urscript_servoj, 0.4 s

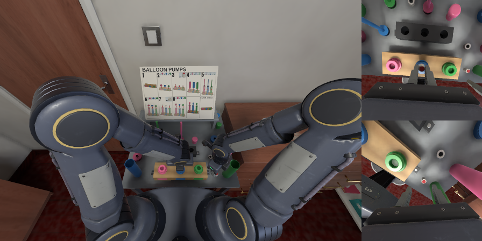R joints -10 24 2 140 -47 35 11, 262 -184 87, -8 -10 -99, 70 -71 2, 53. L joints -53 35 -5 131 -40 29 84, 281 2 114, 18 0 -98, 0 -100 0, 16. Torso joints 516. Base. Camera 48 -1 744, 63 0 -78, 0 -100 0
servoj([-0.1784, 0.4252, 0.0309, 2.4448, -0.8121, 0.6172, 0.1964]) # right
rq_move(132) # right
servoj([-0.9231, 0.6074, -0.0882, 2.2795, -0.7023, 0.5037, 1.4747]) # left
rq_move(218) # left
set_torso([0.516])
set_base([0.000, 0.000, 0.0000])

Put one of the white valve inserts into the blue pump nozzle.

servoj([-0.1668, 0.5434, -0.0189, 2.4472, -1.0005, 0.5557, 0.1083]) # right
servoj([-0.9503, 0.6212, -0.0902, 2.2940, -0.7035, 0.4857, 1.5087]) # left
rq_move(255) # left
